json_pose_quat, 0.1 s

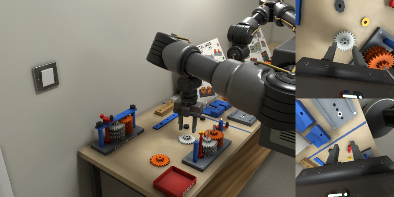R 397 -268 932, 0 0 -100, -94 34 0, 35. L 482 -37 857, 0 0 -100, -97 -24 0, 45. Base. Camera -69 867 1487, 58 -69 -42, -77 -64 -2
{"right": {"position": [0.397, -0.268, 0.932], "rotation": [0.001, -0.573, 0.819, 0.000], "gripper": 0.035}, "left": {"position": [0.482, -0.037, 0.857], "rotation": [0.000, 0.788, -0.616, 0.001], "gripper": 0.045}, "base": [0.000, 0.000, 0.000]}

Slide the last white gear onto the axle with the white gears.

{"right": {"position": [0.397, -0.269, 0.932]}, "left": {"position": [0.481, -0.037, 0.842]}}
